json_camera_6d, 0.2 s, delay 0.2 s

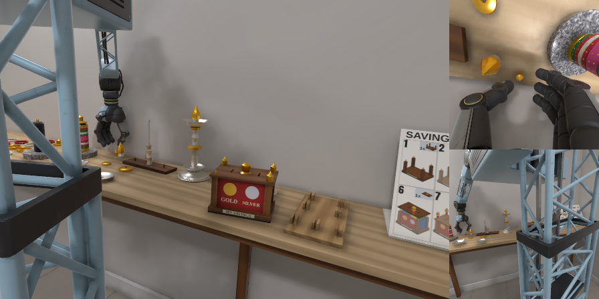R -517 -37 1311, -9 93 37, -95 -19 25, 40, tips 0 -33 176, 30 31 178, 0 31 178, -30 31 178. Base. Camera 363, 6 -97 -23
{"arm": {"position": [-0.517, -0.037, 1.311], "rotation": [-0.298, 0.328, -0.896, -0.951, -0.186, 0.248], "gripper": 0.040, "thumb": [0.000, -0.033, 0.176], "index": [0.030, 0.031, 0.178], "middle": [0.000, 0.031, 0.178], "ring": [-0.030, 0.031, 0.178]}, "base": [0.000, 0.000, 0.000]}

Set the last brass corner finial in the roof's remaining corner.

{"arm": {"position": [-0.517, -0.005, 1.320], "rotation": [-0.288, 0.329, -0.899, -0.954, -0.184, 0.238], "gripper": 0.040, "thumb": [0.000, -0.033, 0.176], "index": [0.030, 0.030, 0.178], "middle": [0.000, 0.031, 0.178], "ring": [-0.030, 0.031, 0.178]}, "base": [0.000, 0.000, 0.000]}
